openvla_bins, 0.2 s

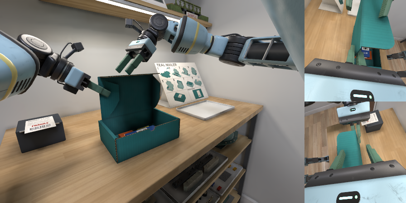R -97 -111 486, -56 80 -21, -61 -23 76, 65. L -157 -30 473, 70 42 58, 54 23 -81, 6. Base. Camera 1086, -1 -96 -26

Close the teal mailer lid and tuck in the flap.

129 137 128 127 128 128 130 128 128 128 128 128 128 0 128 128 128
